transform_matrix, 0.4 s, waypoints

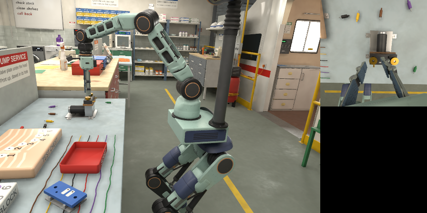R 528 -219 154, 1 -1 -100, 22 -97 1, 50. Base. Camera 397 1007 455, -21 -93 -31, -98 21 5
matrix: 0.975 0.222 0.011 0.528 0.222 -0.975 -0.012 -0.219 0.008 0.015 -1.000 0.154; gripper: 0.050
base: 0.000 0.000 0.000

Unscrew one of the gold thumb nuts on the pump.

matrix: 0.975 0.222 0.011 0.526 0.222 -0.975 -0.012 -0.217 0.008 0.014 -1.000 0.128
